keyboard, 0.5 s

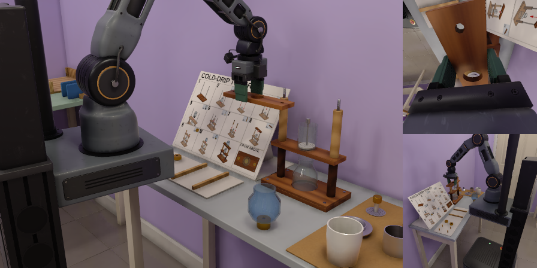R 132 317 1234, 0 100 1, 73 0 68, 56. Base. Camera 588, -1 33 94, 100 2 0

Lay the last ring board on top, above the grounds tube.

> d83 r64 s37 e1 x10
